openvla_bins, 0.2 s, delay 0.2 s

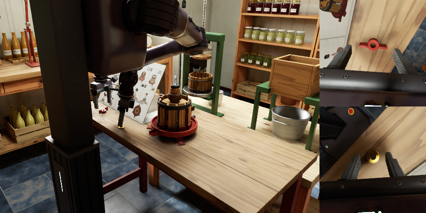R -179 67 1239, -21 91 36, -4 -37 93, 50. L -295 -15 1399, 0 93 38, -55 31 -77, 84. Base. Camera 564, 1 -93 -38

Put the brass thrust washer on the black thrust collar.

128 134 131 128 130 129 116 128 128 128 128 128 128 194 128 128 128
